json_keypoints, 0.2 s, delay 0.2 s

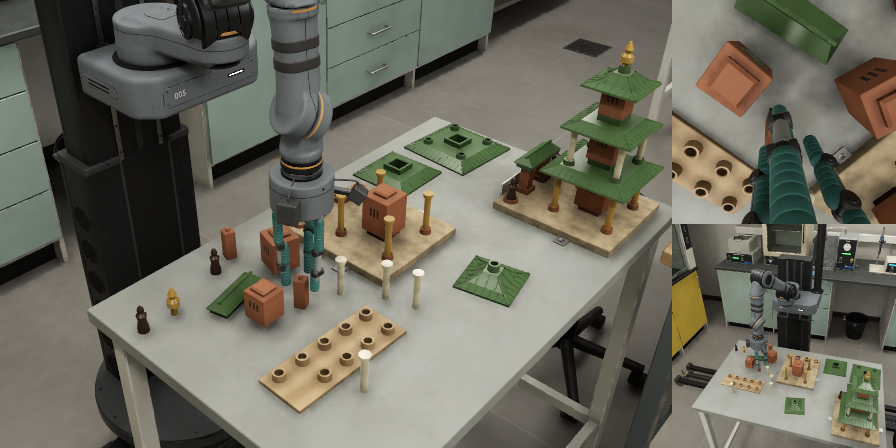R 495 -58 58, 0 -1 -100, -100 6 0, 42. Camera 1225 -765 856, -56 60 -57, 73 68 0
{"arm": {"points": [495.7, -57.1, 178.2, 526.0, -60.3, 58.1, 464.5, -56.5, 58.2]}}

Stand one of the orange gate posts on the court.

{"arm": {"points": [495.1, -56.7, 166.0, 515.0, -59.2, 46.0, 474.4, -56.8, 46.1]}}
